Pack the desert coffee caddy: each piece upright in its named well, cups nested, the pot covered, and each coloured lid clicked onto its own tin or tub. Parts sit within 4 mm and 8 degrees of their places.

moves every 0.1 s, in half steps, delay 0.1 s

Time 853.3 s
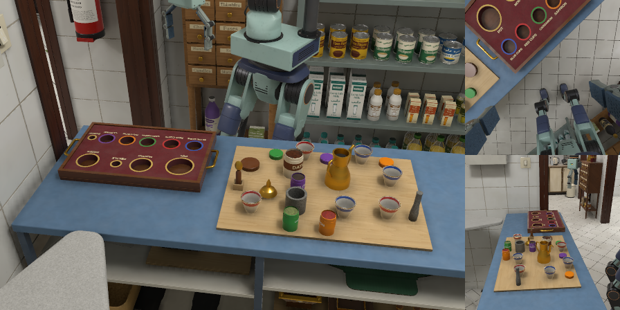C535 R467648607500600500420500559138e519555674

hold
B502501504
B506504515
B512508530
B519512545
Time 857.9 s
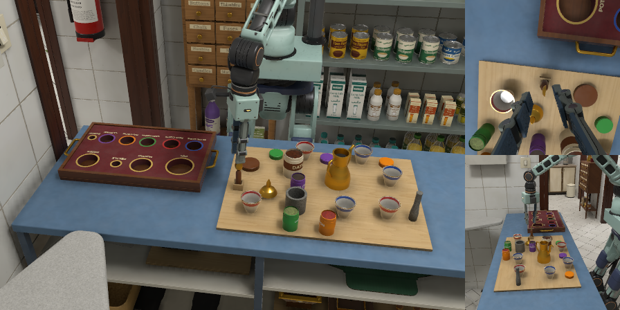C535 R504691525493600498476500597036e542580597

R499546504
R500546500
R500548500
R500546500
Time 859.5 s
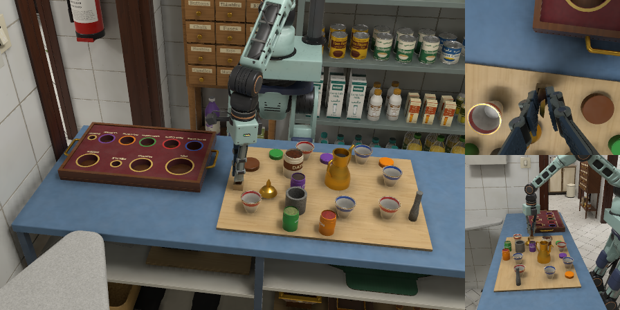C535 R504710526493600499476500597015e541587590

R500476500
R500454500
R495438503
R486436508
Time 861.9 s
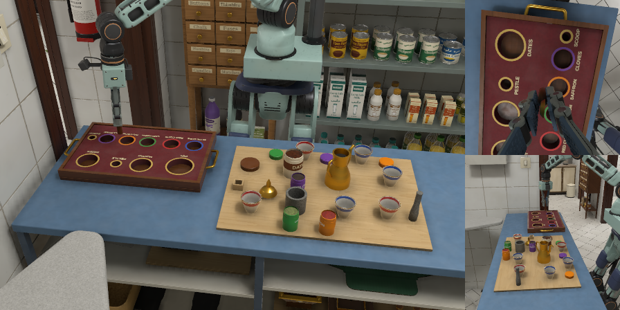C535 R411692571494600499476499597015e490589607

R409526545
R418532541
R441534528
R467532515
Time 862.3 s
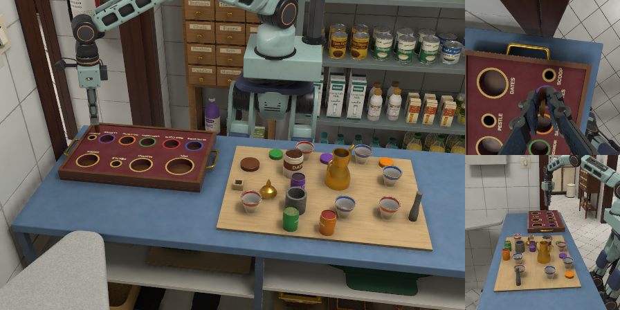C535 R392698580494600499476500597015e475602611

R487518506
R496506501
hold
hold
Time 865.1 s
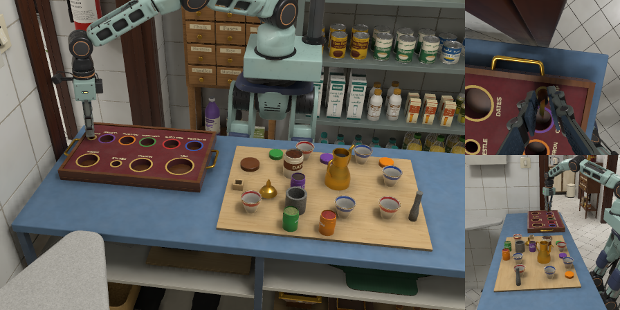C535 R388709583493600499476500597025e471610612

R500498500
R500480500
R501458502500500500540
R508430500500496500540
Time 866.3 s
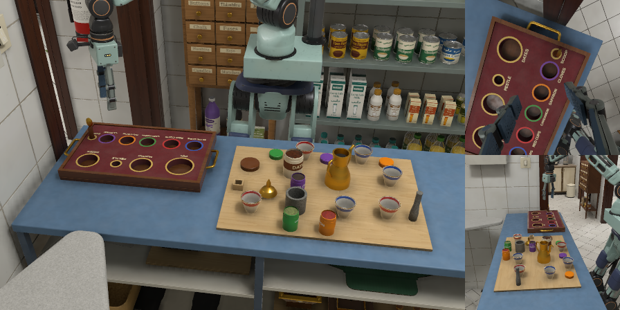C535 R410678577494600498453499588075e491582614

R604494472501476498500
R604502472501476498500
R602506472501476498500
R602510472501476496500
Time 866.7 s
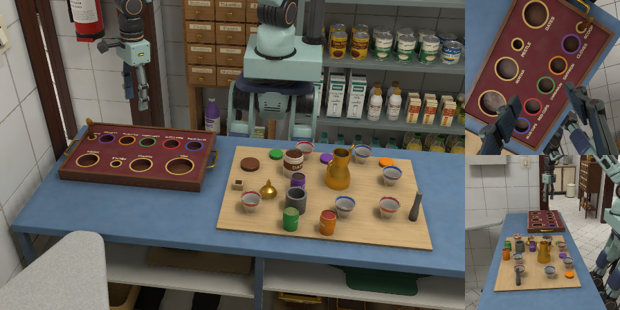C535 R432676572495600497438499578075e504572617

R604514472503476497500
R600518473503478497500
R599522474501478498500
R599526474501476498500
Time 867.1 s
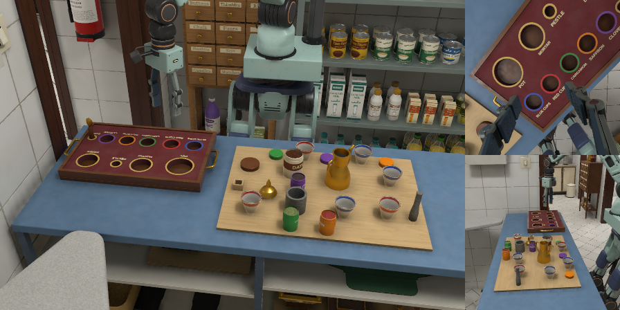C535 R454679566497600498425499566075e514566619

R600528473501476498500
R596530472501476498500
R599536474501476498500
R595540475502476499500
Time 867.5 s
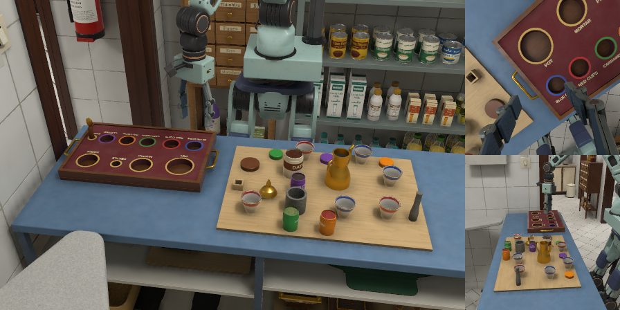C535 R476685560498600498414499551075e521564619

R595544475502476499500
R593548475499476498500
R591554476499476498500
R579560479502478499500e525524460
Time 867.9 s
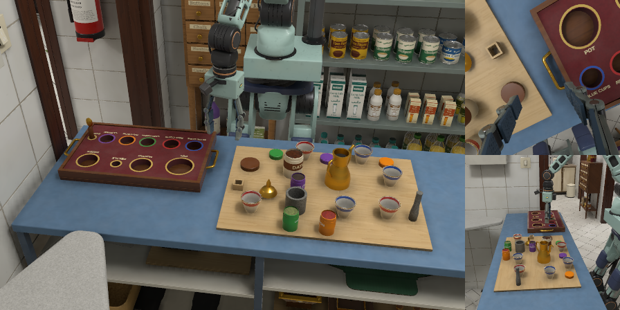C535 R497695555499600499406499535075e527566615

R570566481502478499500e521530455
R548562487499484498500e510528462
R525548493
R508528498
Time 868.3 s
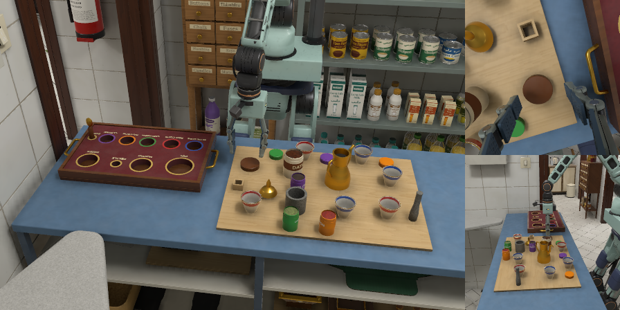C535 R511707552499600501402499521075e531572606

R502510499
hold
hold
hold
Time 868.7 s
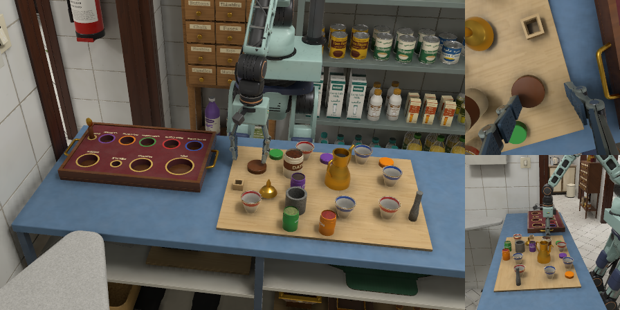C535 R513712551499600500402500520075e531573604

R505500497500508500500
R511500493500518500500
R516500490500528500500
R519500487500534500500
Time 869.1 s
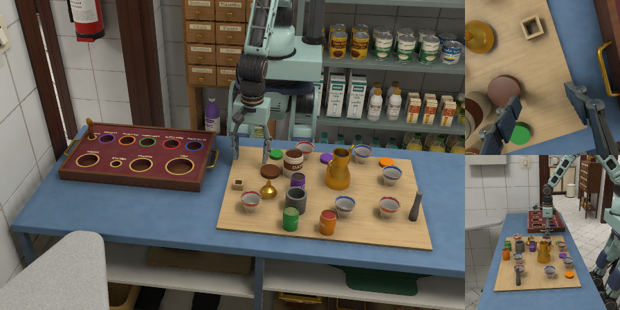C535 R514712550500600500403500526075e532573604

R523500486500536500500
R523500486500538500500
R522500488500538500500
R522500488500538500500
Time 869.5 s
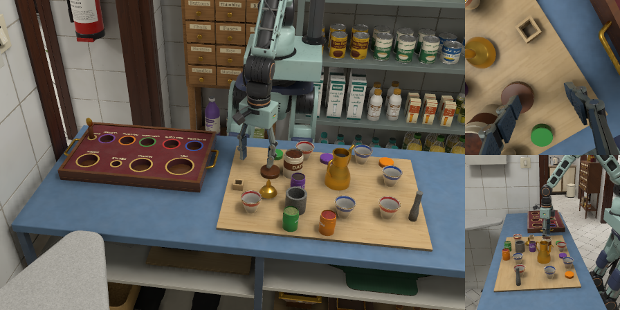C535 R518712548499600500414500550075e538575602

R521500486500536500500
R519498487500534500500
R516498490500528500500
R511500493500518500500
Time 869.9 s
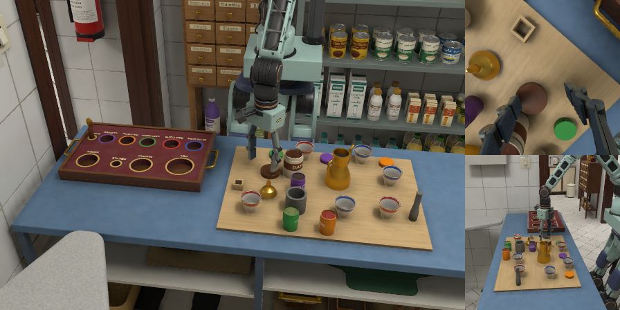C535 R523712545499600500431499572075e543576601

R506502498500510500500
R502500499
hold
R500500500
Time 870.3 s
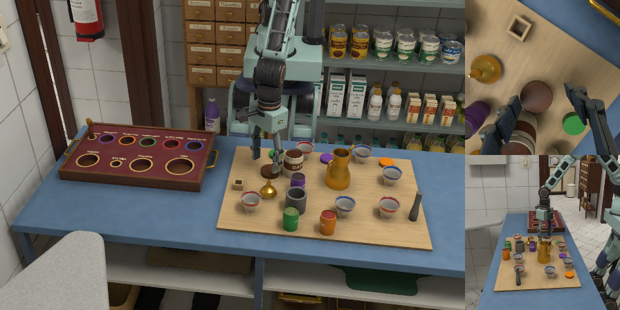C535 R524712544499600500438499578075e545577600

hold
R505500497500504500500
R512500493500510500500
R514500492500512500500
R511500495500510500500
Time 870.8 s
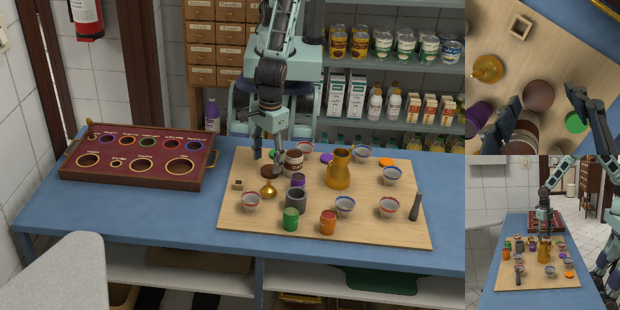C535 R526712543499600500440499580075e546577600

R505500497
hold
hold
R500514500
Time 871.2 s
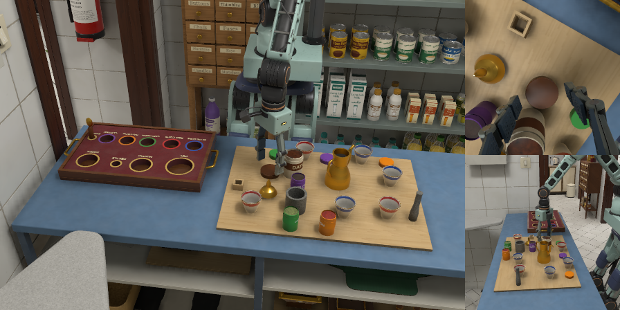C535 R527712543499600500444499583075e547577600

R502526499
R502530499
R500526500
R498516501
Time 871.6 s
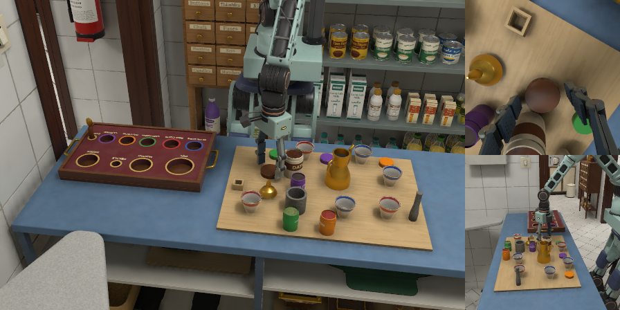C535 R527716543499600501444499583075e547580597

R500506500
R500500500
R500500500500502500470
hold
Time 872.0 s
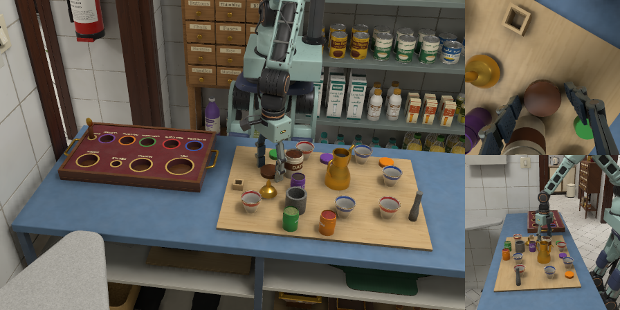C535 R527718542499600500444499583075e547581596

R500500500500500500500
hold
hold
hold
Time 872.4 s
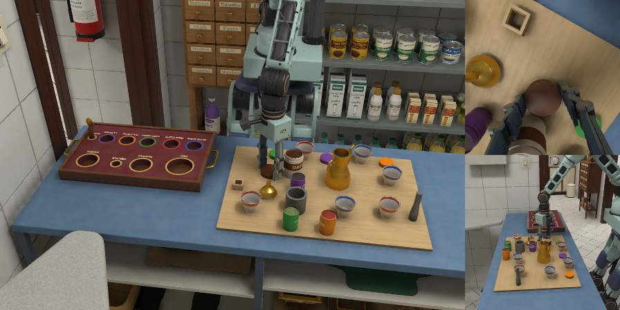C535 R527718542499600500445500583057e546581597

R498498501
R500478500
R500452500
R501422502500494500500
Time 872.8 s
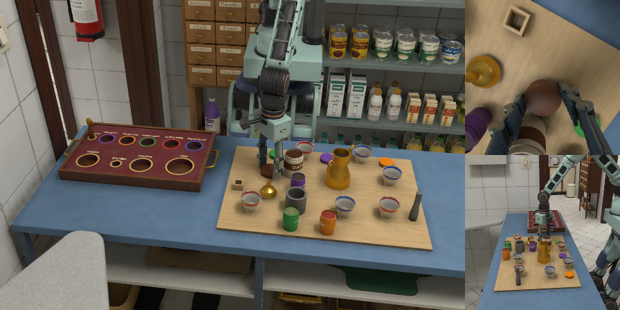C535 R527716542499600500445499583057e547580597

R502404501500490500500
R504394499500482500500
R508394500502476499500
R518400497502474499500
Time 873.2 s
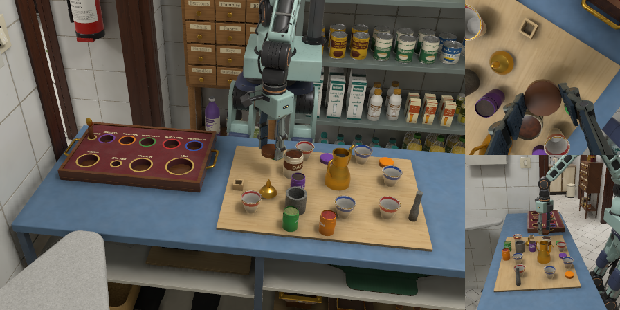C535 R528697542499600499438500579057e547570608

R529412499502476499500
R543448497500476500500
R553494496500478500500
R554544494502478499500
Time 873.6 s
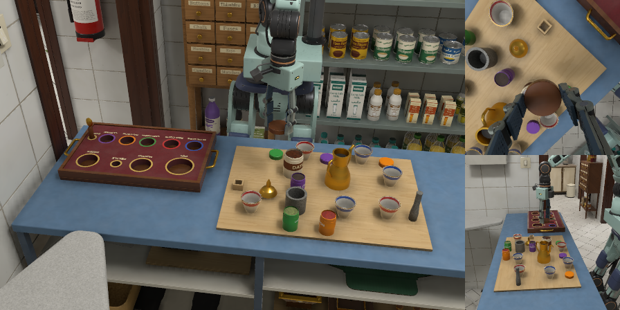C535 R533679542499600500425500566057e547564617

R546574496502478499500
R531572498500482500500
R516550500498490501500
R504524501498496499500
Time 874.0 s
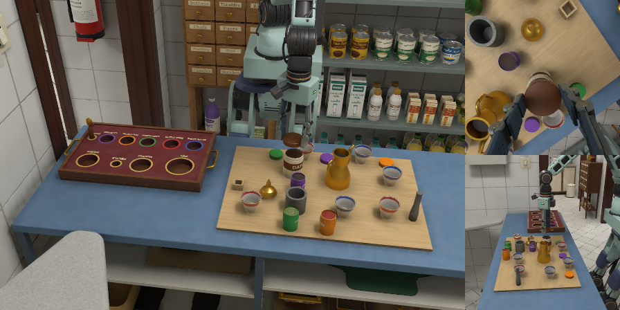C535 R542690541499600501416499555057e550568612

R502508499
hold
R500500500
hold
